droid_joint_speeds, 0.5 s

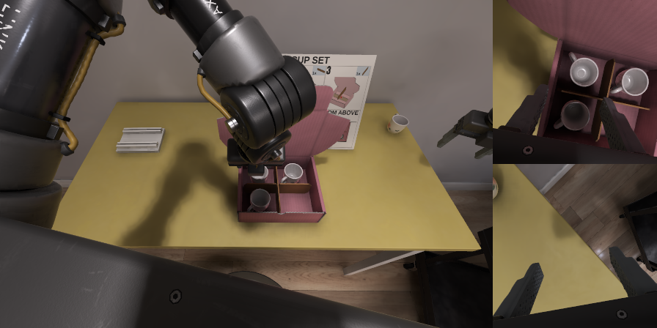R joints 106 47 -119 74 -70 5 -46, 619 -498 126, 18 -11 -98, -30 -95 5, 80. L joints 122 -5 -113 132 -68 -4 -126, 412 61 166, 37 8 -93, 21 -98 0, 63. Torso joints 699. Base. Camera 121 15 584, 56 13 -82, 22 -98 0

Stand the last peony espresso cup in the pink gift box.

[-0.05, -0.08, -0.03, -0.24, 0.02, 0.10, 0.25, 0.27, 0.00, 0.00, 0.00, 0.00, 0.00, 0.00, 0.00, 0.43, 0.000, 0.000, 0.000, 0.000]
